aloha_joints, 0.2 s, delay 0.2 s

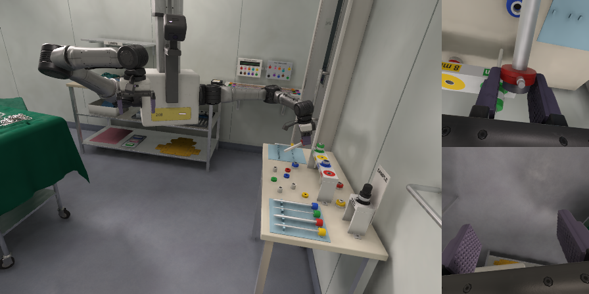R joints 129 38 -105 98 -59 96 -122, 485 -182 1184, 0 0 -100, 0 -100 0, 94. L joints 99 92 -96 100 75 -87 -110, 406 640 962, 13 24 -96, -88 47 0, 36. Torso joints 258. Base. Camera 1377 -204 1464, -84 33 -43, 33 94 7
[1.721, 1.609, -1.680, 1.739, 1.315, -1.515, -1.929, 0.38, 2.247, 0.658, -1.826, 1.705, -1.029, 1.677, -2.133, 1.00, 0.258, 0.000, 0.000, 0.000]

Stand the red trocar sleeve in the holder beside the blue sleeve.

[1.716, 1.429, -1.629, 1.781, 1.033, -1.556, -1.729, 0.00, 2.246, 0.659, -1.825, 1.706, -1.028, 1.676, -2.133, 1.00, 0.258, 0.000, 0.000, 0.000]
